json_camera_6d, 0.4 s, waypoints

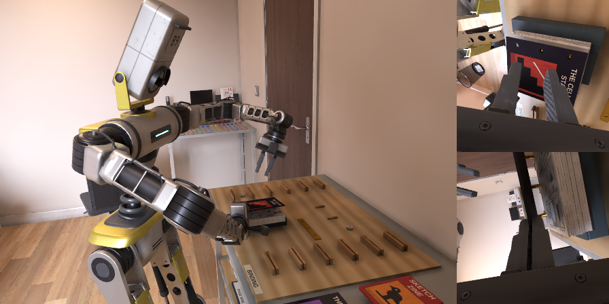R 60 201 1138, 24 -14 96, 8 99 12, 2. L 127 72 1251, -36 93 2, 93 36 5, 26. Base. Camera 604, -5 -96 -27
{"right": {"position": [0.060, 0.201, 1.138], "rotation": [0.967, -0.048, -0.251, 0.081, 0.989, 0.123], "gripper": 0.002}, "left": {"position": [0.127, 0.072, 1.251], "rotation": [-0.034, -0.038, 0.999, 0.932, 0.360, 0.046], "gripper": 0.026}, "base": [0.000, 0.000, 0.000]}

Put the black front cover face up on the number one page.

{"right": {"position": [0.060, 0.213, 1.141], "rotation": [0.967, -0.048, -0.252, 0.081, 0.989, 0.122], "gripper": 0.000}, "left": {"position": [0.127, 0.072, 1.251], "rotation": [-0.035, -0.038, 0.999, 0.932, 0.360, 0.046], "gripper": 0.026}, "base": [0.000, 0.000, 0.000]}
